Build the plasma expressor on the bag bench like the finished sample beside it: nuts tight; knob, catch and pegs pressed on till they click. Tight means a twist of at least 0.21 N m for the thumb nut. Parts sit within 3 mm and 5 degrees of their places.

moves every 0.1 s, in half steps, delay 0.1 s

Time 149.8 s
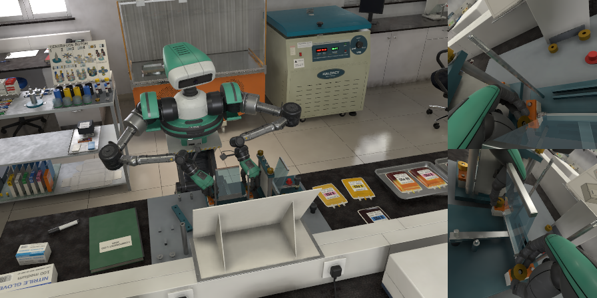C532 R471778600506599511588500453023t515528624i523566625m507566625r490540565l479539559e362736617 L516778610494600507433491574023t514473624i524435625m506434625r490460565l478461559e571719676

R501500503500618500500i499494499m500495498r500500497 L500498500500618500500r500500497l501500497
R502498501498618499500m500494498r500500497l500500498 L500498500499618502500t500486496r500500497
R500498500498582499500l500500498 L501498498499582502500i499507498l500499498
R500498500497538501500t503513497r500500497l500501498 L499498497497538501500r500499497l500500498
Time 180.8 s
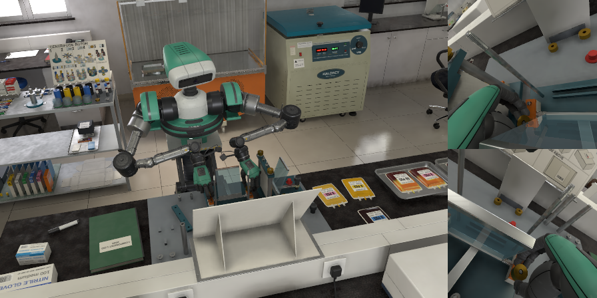C532 R471779601513599502517499402021t510529624i526563626m507566626r490543556l478542551e376746617 L516778611494600507432491573022t516472625i524435625m506435625r490460559l478460553e571723676

Rt501498500i499502500m500502500 Lt500501500i500498500m500497500
Rt501497500i500502500m500503500 Lt500502500i500497500m500497500
Rt502494500i499508499m500505499r500500503l500499503 Lt500505499i500496500m500496500r500500502l501500502
Rt503496501i499508499m500503500r500499503 Li500496500r500501503l500500502
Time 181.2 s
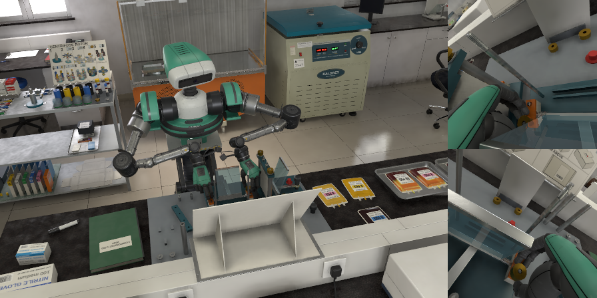C532 R470779601512599502517500401027t510526624i526566626m507569626r490543556l478542551e376746617 L516778611494600507432491573027t515474625i524432625m507432625r490460560l478460554e571723676

Rt503497501i498505500r500498507l501498506 Lt500503500
Rt503499500i499500500r500499504 Lr500500502l500500502
R500498500t502500500r500499503l500500503 Lr500500502
Rm499500500r500500502l500500502 Lr500500502
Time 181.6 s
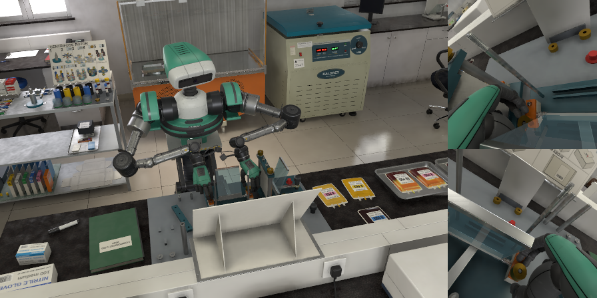C532 R470779601512599502517500401034t514522624i524572625m507571626r490541562l479540557e376746617 L516778611494600507432491573034t515478624i524429625m507429625r490460563l478460557e571723676

Rl500500502 Lr500500502l500500502
Rr500500502
Rr500500502 Lr500499502
Rt500502500i500498500m500496499 Lt500496500i500503500m500502501l501501501
R502500501t500504500i500495500m500494499 L502500501t500494500i500505500m500504501
R503500499501498498500t500504500m500495500r500500501 L502500501498498499500m500505500
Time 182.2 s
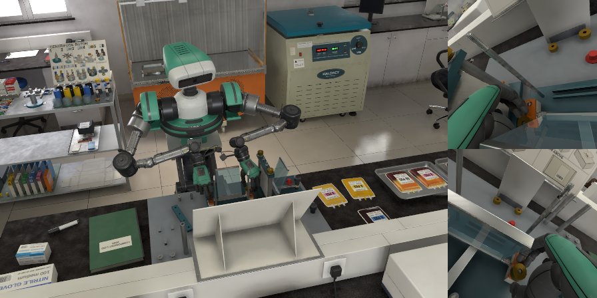C532 R471779601512599502517500401032t515523624i524570625m506569625r490541565l478540559e376746617 L516778611494600507432491573031t515477625i524430625m507430625r490460566l479461559e571723676

Rt500504500i500495500m500496500 Lt500495500i500505500m500506500
R500500500500500500500t500504500i500495500m500496500 L500500500500506500500t499500500i500505500m500506500
Rt500499500i500495500m501500500 L500500500501538498500i500505500m500505500
Rt500501500i500499500m500499500 L500500500500568500500t500494498i499502499m500502498r500500499
